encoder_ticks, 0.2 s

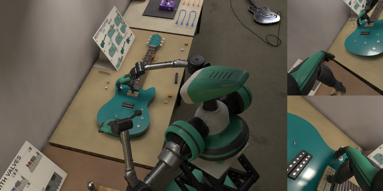R joints 108 11 -91 66 76 -60 30, 663 67 66, -4 -3 -100, 87 50 -5, 70, tips 15 5 124, 23 90 126, 6 90 125, -10 40 66, -21 39 59. L joints 0 70 73 127 92 -113 20, 337 416 258, 0 0 -100, -100 0 0, 96, tips 15 12 123, 21 -106 124, 4 -106 125, -13 -107 122, -28 -104 102. Torso joints 142. Base. Camera -354 846 1400, 50 -46 -74, -70 -72 -3
3279,2170,1011,2800,2916,1364,2389,70,15,5,124,23,90,126,6,90,125,-10,40,66,-21,39,59,2051,2846,2882,3498,3096,765,2274,96,15,12,123,21,-106,124,4,-106,125,-13,-107,122,-28,-104,102,142,0,0,2048

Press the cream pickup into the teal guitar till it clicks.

3299,2178,1006,2816,2924,1365,2399,72,16,2,124,23,89,126,6,90,125,-10,40,66,-21,39,59,2051,2845,2882,3499,3096,764,2274,96,15,12,123,21,-106,124,4,-106,125,-13,-107,122,-28,-104,102,142,0,0,2048
